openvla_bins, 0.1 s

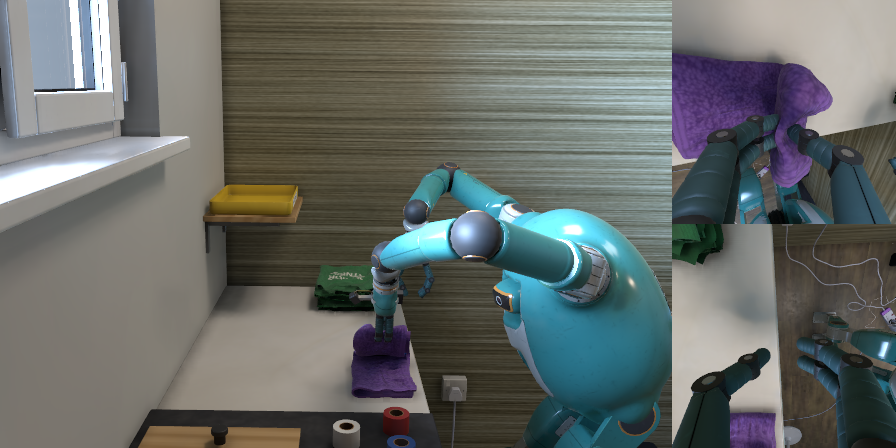R 225 195 1906, -1 98 21, 100 1 1, 29, tips 0 -24 145, 12 22 147, -12 22 147. L 113 267 1605, -1 82 57, 1 -57 82, 5, tips 0 12 145, 12 -10 145, -12 -10 145. Base. Camera 702, 1 -98 -21

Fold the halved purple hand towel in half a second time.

128 128 128 128 128 128 59 128 128 128 128 128 128 128 128 128 128 133 122 131 128 128 0 128 128 128 128 128 128 128 128 128 128 128 128
